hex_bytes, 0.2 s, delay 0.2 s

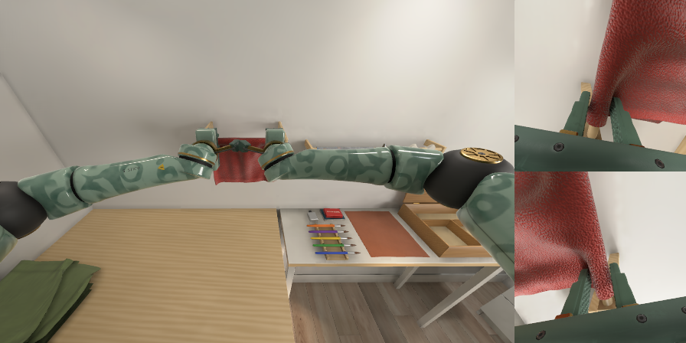R 45 212 529, -1 16 99, 0 -99 16, 27. L -136 212 531, -2 16 99, 0 99 -16, 29. Base. Head 0 32. Camera 1492, 0 52 85, 100 0 0

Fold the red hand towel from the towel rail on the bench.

8028017FC80C7FF800CF280280A8027F2801800CB2800800800800800
